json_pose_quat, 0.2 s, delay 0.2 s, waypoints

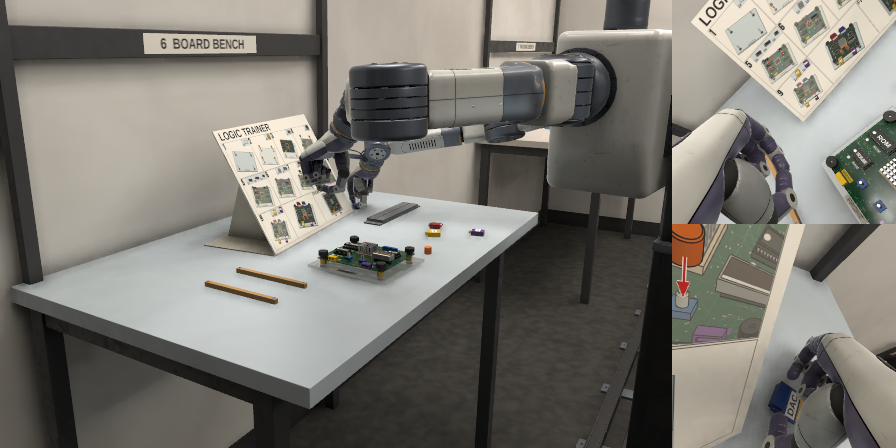R 772 -144 6, 3 -1 -100, 86 -51 3, 23, tips 16 21 106, 17 73 108, 6 44 74, -10 40 66, -22 39 60. L 469 311 161, -1 0 -100, -100 -1 1, 0, tips 17 -40 106, 19 -51 108, 7 -44 68, -10 -41 60, -22 -40 54. Base. Camera -324 1189 433, 64 -72 -27, -75 -66 0
{"right": {"position": [0.772, -0.144, 0.006], "rotation": [0.010, 0.869, 0.495, 0.010], "gripper": 0.023, "thumb": [0.016, 0.021, 0.106], "index": [0.017, 0.073, 0.108], "middle": [0.006, 0.044, 0.074], "ring": [-0.010, 0.040, 0.066], "little": [-0.022, 0.039, 0.060]}, "left": {"position": [0.469, 0.311, 0.161], "rotation": [0.005, 0.709, -0.705, -0.003], "gripper": 0.000, "thumb": [0.017, -0.040, 0.106], "index": [0.019, -0.051, 0.108], "middle": [0.007, -0.044, 0.068], "ring": [-0.010, -0.041, 0.060], "little": [-0.022, -0.040, 0.054]}, "base": [0.000, 0.000, 0.000]}

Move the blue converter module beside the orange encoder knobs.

{"right": {"position": [0.772, -0.144, 0.004], "rotation": [0.012, 0.871, 0.492, 0.006], "thumb": [0.016, 0.020, 0.106], "index": [0.016, 0.073, 0.108], "little": [-0.021, 0.039, 0.059]}, "left": {"position": [0.470, 0.311, 0.160], "thumb": [0.018, -0.041, 0.105], "index": [0.020, -0.049, 0.106], "little": [-0.021, -0.040, 0.054]}}
